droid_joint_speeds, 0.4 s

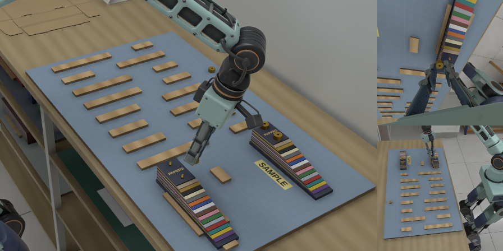R joints 48 52 8 72 -3 74 -161, 429 -353 116, -18 24 -95, -86 -52 3, 20. Torso joints 398. Base. Camera -142 -1113 894, 47 65 -60, 83 -55 5

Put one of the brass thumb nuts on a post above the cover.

[0.20, 0.05, 0.22, 0.05, -0.26, 0.06, -0.37, 0.90, -0.002, 0.000, 0.000, 0.000]
